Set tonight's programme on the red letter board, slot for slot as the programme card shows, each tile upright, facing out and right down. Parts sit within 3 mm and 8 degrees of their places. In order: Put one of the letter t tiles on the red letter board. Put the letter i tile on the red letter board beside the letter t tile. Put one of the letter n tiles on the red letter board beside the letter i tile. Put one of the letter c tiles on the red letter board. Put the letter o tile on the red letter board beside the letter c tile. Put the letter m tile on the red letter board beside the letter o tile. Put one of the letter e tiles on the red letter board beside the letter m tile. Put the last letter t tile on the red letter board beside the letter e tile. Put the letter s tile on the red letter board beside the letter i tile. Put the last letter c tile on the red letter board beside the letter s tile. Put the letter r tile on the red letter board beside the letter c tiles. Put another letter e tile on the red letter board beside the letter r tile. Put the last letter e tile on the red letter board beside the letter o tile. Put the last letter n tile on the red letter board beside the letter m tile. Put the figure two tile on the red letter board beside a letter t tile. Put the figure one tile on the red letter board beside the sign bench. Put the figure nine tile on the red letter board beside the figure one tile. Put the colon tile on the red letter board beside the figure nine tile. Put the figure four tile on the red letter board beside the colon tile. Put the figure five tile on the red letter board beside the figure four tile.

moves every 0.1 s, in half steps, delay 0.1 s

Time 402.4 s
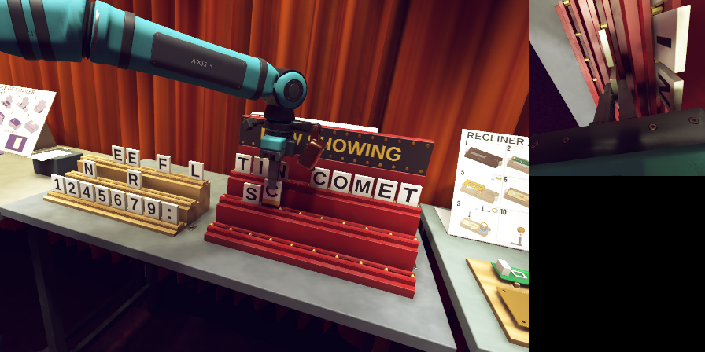C519 R512561422500600500532500595007

R497510497
R497510499
R497510499
R497510499
R497510499
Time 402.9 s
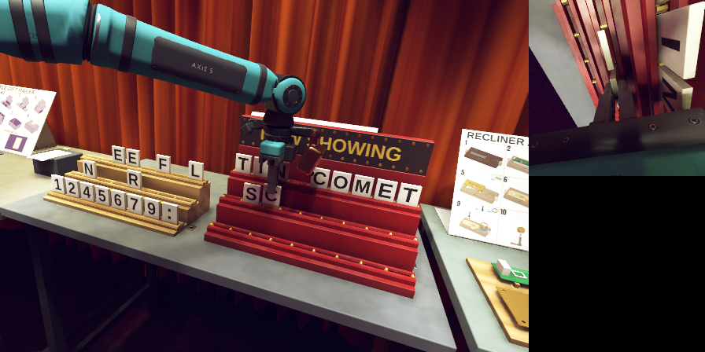C519 R512565422500600500532500595007

R497508499
R499506498
hold
hold
hold
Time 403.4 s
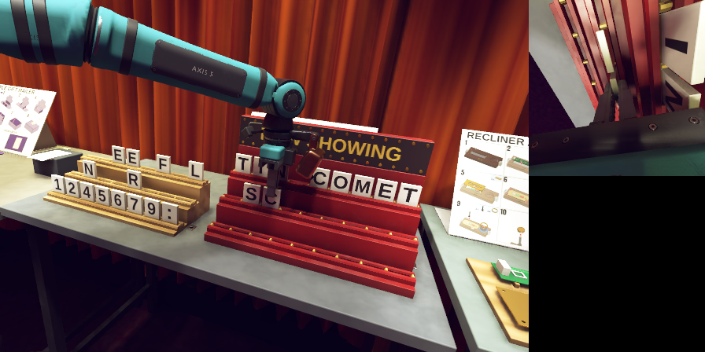C519 R512566422500600500532500595007

R497498499499500498513
hold
hold
R497496499500500500500
R497490499
R499476498
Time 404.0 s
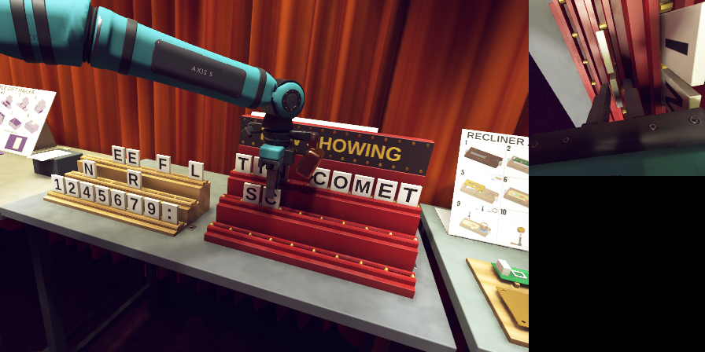C519 R512567422500600500532500595020

R490462501
R474450505
R443452513
R410464522
R384480531
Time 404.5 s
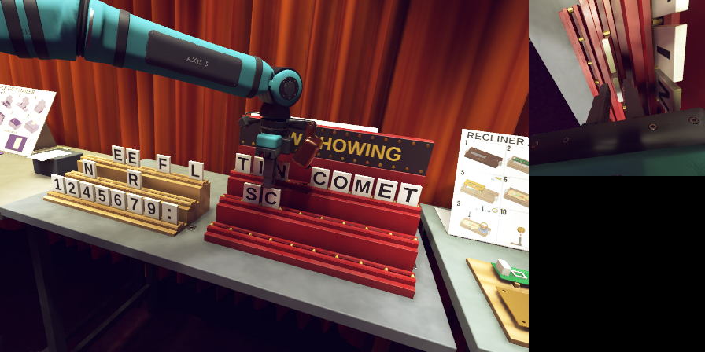C519 R508559423500600500532500595020

R371492536
R367498537
R364502536
R364502536
R364504536
